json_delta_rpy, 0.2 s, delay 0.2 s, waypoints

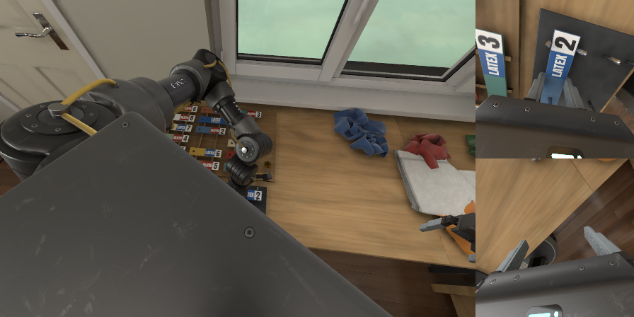R 517 -357 895, 0 0 -100, 0 -100 0, 110. L 301 194 758, 0 0 -100, -84 -55 0, 37. Head 40 60. Camera 101 42 1460, 38 32 -87, 64 -77 0

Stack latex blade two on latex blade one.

{"right": {"position": {"x": 0.1, "y": 0.2, "z": 0.3}, "rotation": {"roll": 0.0, "pitch": 0.0, "yaw": -0.8}}, "left": {"position": {"x": 0.3, "y": -0.1, "z": -1.7}, "rotation": {"roll": -0.1, "pitch": -0.1, "yaw": 0.6}, "grip": 0.47}, "head": {"pan": -0.1, "tilt": -0.1}}
